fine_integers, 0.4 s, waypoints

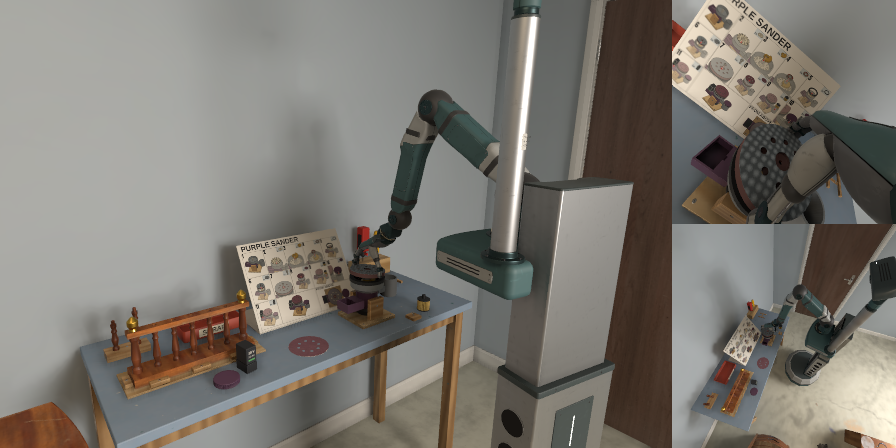R 533 156 175, 1 9 -100, 99 17 2, 96, tips 16 -20 118, 21 112 121, 4 112 122. Base. Camera -699 892 684, 87 -43 -23, -45 -90 0
53254,15624,17517,-19881,-23641,-1090,9600,1568,-1963,11833,2135,11212,12056,426,11184,12177,0,0,0

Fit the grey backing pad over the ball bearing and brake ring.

53372,15683,16697,-19938,-23672,-1205,9600,1500,-1423,11984,2126,10438,12332,426,10684,12377,0,0,1
